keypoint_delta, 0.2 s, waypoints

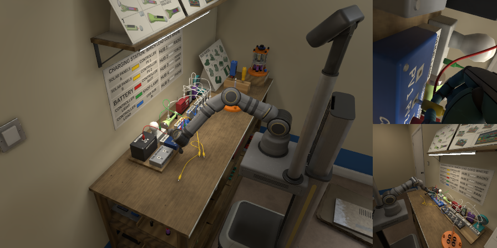R -53 930 1167, 37 53 77, -89 -3 45, 2, tips 15 28 90, 16 46 92, 5 38 53. Base. Camera 1002, 0 60 80, 100 0 0

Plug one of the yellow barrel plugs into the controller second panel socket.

R500502501497501502505501497t501512494i503488492m500500500 B500500500
